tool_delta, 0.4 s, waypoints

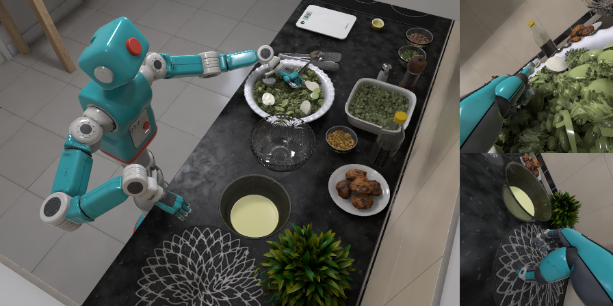R -178 900 454, 0 100 0, 97 0 -23, 41, tips 10 6 82, 14 56 82, 3 56 82, -8 56 81, -18 58 72. L 183 969 940, 26 86 -45, -83 43 35, 0, tips 40 -64 52, 15 -33 44, 3 -33 45, -8 -42 63, -19 -30 39. Camera 1936, -4 82 58, 100 4 0

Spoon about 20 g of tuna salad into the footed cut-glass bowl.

R500500500500500500501t500500500i500499500r500500500 L500500500t502500500i500500497m500500497r500505496l500500499
